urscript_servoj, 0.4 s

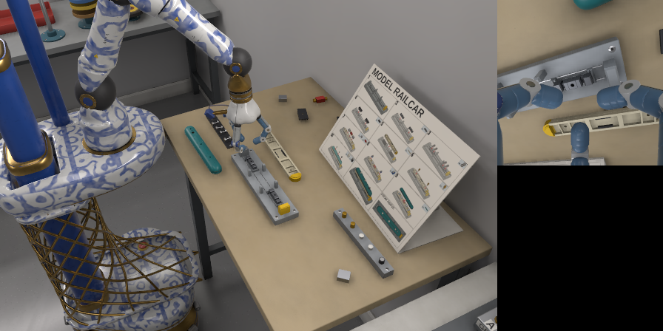R joints 34 19 1 113 -7 44 -70, 404 -252 86, 2 -10 -99, 75 66 -6, 35, tips 0 -26 133, 22 13 133, -22 13 132. Torso joints 541. Base. Camera 9 -1216 950, 28 69 -67, 91 -41 -3
servoj([0.5979, 0.3334, 0.0138, 1.9776, -0.1179, 0.7625, -1.2233])
rq_move(192)
set_thumb([0.000, -0.026, 0.133])
set_index([0.022, 0.013, 0.133])
set_middle([-0.022, 0.013, 0.132])
set_torso([0.541])
set_base([0.000, 0.000, 0.0000])

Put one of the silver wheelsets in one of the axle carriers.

servoj([0.3938, 0.2163, 0.0899, 2.1838, -0.3147, 0.6974, -1.1628])
rq_move(193)
set_middle([-0.022, 0.013, 0.133])
set_base([0.000, 0.000, -0.0001])
